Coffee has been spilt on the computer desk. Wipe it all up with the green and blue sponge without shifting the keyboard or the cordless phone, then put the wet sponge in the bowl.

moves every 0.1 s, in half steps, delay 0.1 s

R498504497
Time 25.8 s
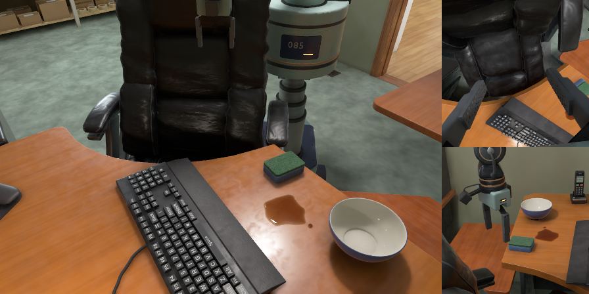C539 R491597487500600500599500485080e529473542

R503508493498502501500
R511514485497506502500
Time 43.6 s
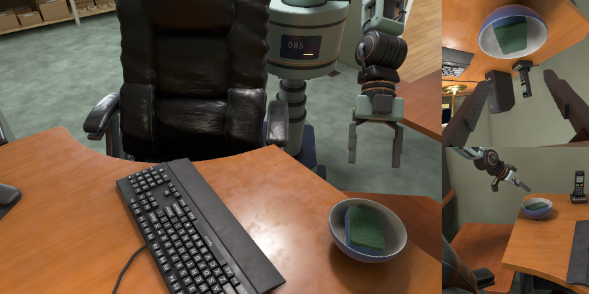C539 R571617379487568428598500482071e587519496

hold
hold
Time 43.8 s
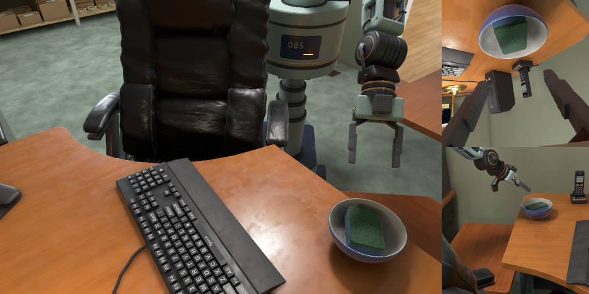C539 R571617379487568428598500482071e587519496

hold
hold
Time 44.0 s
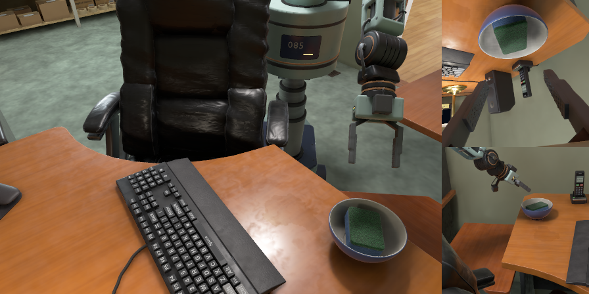C539 R571617379487568428598500482071e587519496

hold
hold
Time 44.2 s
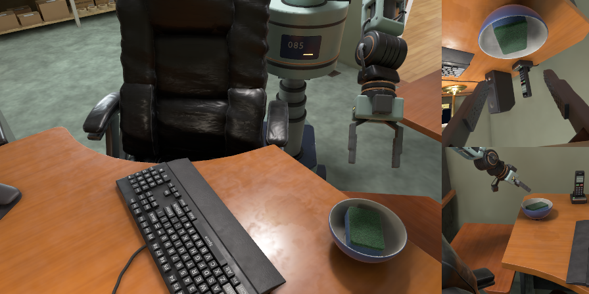C539 R571617379487568428598500482071e587519496

hold
hold
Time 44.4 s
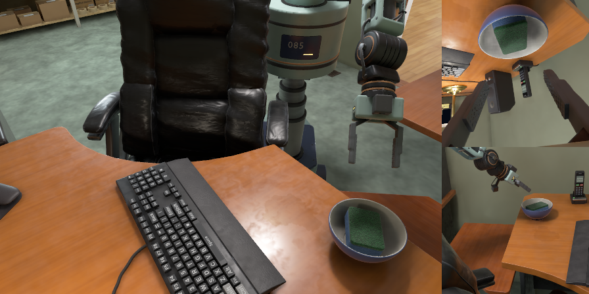C539 R571617379487568428598500482071e587519496

done
